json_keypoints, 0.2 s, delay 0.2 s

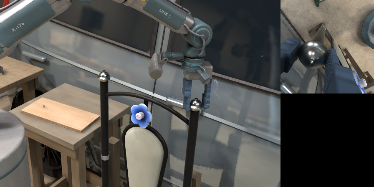R 342 -600 997, -2 1 -100, -29 96 1, 46. Base. Camera -802 -616 1623, 88 14 -46, 17 -99 3
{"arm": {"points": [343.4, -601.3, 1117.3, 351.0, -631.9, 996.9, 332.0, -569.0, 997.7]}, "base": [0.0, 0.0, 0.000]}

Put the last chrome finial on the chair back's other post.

{"arm": {"points": [362.9, -604.6, 1114.4, 345.7, -626.3, 994.3, 377.9, -580.2, 994.6]}, "base": [0.0, -0.2, 0.000]}
